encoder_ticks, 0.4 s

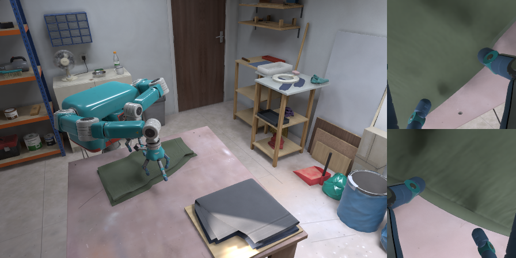R joints 102 36 -84 47 105 -92 -35, 624 -203 929, 0 0 -100, 41 91 0, 75, tips 0 -44 123, 95 0 110, 0 44 123, -95 0 110. L joints 116 9 -82 65 -69 86 -36, 418 -116 931, -1 0 -100, -42 -91 0, 75, tips 0 44 123, 94 0 110, 0 -44 124, -93 0 111. Torso joints 326. Base. Camera 1326 -870 1659, -52 71 -48, 82 57 -4
3208,2461,1089,2580,3239,1002,1654,75,0,-44,123,95,0,110,0,44,123,-95,0,110,3365,2146,1119,2792,1264,3028,1640,75,0,44,123,94,0,110,0,-44,124,-93,0,111,326,0,0,2048

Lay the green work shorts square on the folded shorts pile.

3202,2466,1088,2598,3235,1009,1665,75,0,-44,123,97,0,108,0,44,123,-97,0,108,3360,2148,1116,2802,1260,3021,1645,75,0,44,123,97,0,107,0,-44,124,-96,0,108,326,0,0,2048
